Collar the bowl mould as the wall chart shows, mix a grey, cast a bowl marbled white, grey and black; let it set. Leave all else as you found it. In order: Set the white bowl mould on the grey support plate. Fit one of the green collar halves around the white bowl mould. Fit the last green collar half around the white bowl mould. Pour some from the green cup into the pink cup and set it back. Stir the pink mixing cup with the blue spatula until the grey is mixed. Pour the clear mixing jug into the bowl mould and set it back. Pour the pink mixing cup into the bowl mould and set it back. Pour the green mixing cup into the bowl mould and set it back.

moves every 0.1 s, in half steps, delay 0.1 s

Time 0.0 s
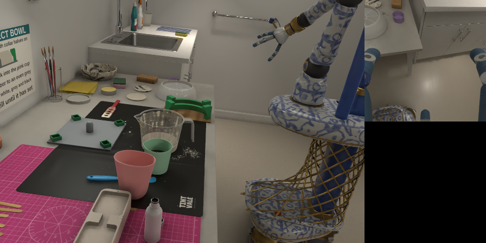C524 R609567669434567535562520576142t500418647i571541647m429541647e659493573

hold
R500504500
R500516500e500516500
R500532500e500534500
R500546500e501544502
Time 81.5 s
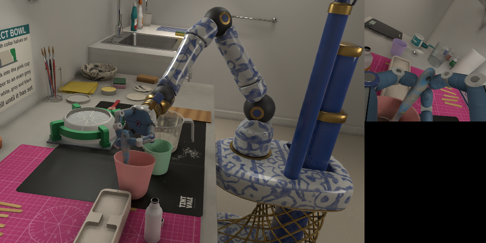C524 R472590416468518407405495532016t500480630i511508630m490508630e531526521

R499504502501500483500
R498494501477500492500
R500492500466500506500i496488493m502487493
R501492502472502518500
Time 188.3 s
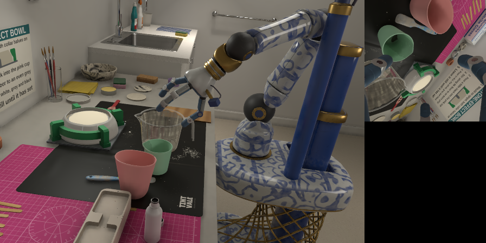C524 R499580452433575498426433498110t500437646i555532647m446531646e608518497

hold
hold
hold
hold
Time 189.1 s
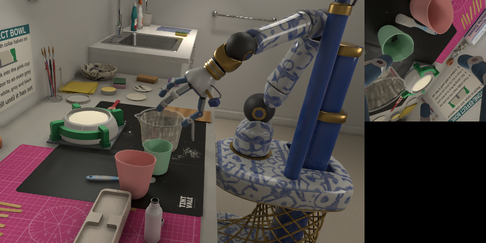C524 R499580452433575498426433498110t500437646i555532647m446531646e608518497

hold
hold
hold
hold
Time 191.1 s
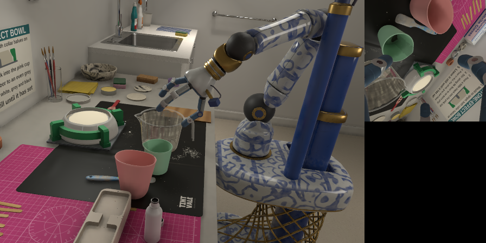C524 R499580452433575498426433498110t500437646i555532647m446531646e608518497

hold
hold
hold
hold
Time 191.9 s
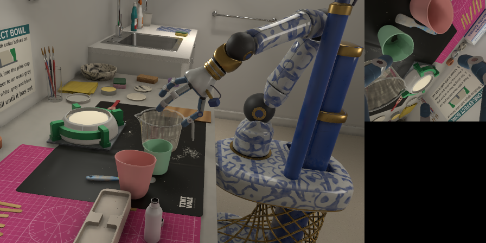C524 R499580452433575498426433498110t500437646i555532647m446531646e608518497

hold
hold
hold
hold
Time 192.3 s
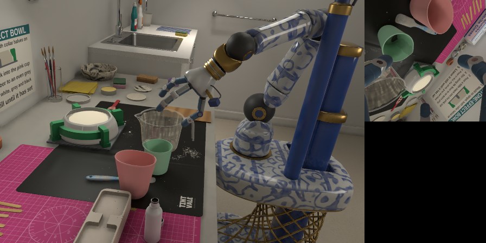C524 R499580452433575498426433498110t500437646i555532647m446531646e608518497

hold
hold
hold
hold
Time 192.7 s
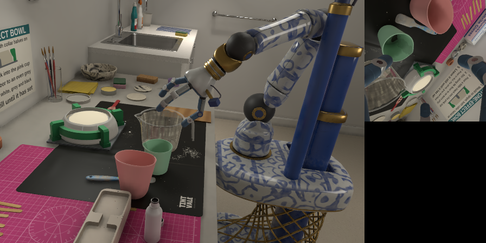C524 R499580452433575498426433498110t500437646i555532647m446531646e608518497

hold
hold
hold
hold
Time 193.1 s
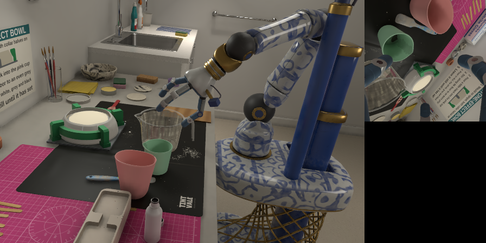C524 R499580452433575498426433498110t500437646i555532647m446531646e608518497

hold
hold
hold
hold
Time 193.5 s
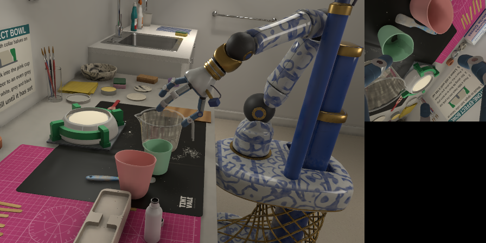C524 R499580452433575498426433498110t500437646i555532647m446531646e608518497

hold
hold
hold
hold
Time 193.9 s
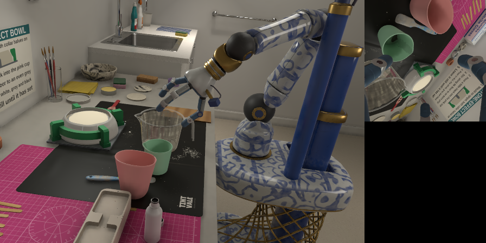C524 R499580452433575498426433498110t500437646i555532647m446531646e608518497

hold
hold
hold
hold
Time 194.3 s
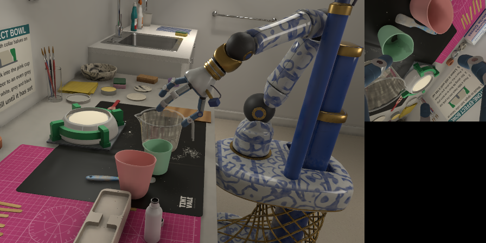C524 R499580452433575498426433498110t500437646i555532647m446531646e608518497

hold
hold
hold
hold
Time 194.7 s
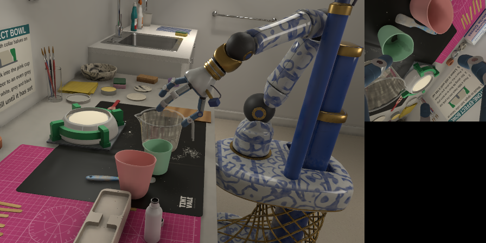C524 R499580452433575498426433498110t500437646i555532647m446531646e608518497

hold
hold
hold
hold
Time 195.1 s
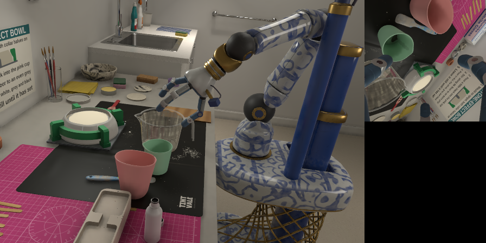C524 R499580452433575498426433498110t500437646i555532647m446531646e608518497

hold
hold
hold
hold
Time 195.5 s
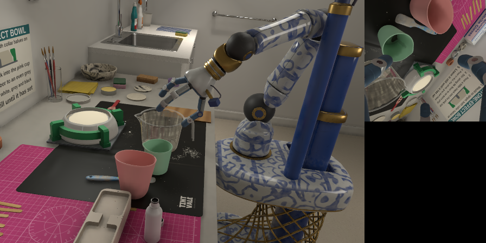C524 R499580452433575498426433498110t500437646i555532647m446531646e608518497

hold
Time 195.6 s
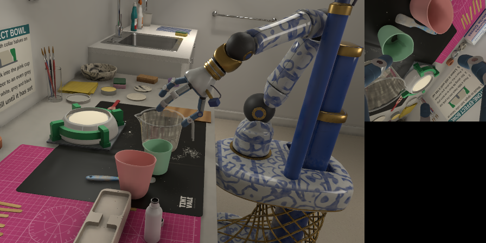C524 R499580452433575498426433498110t500437646i555532647m446531646e608518497

hold
hold
hold
hold
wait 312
done
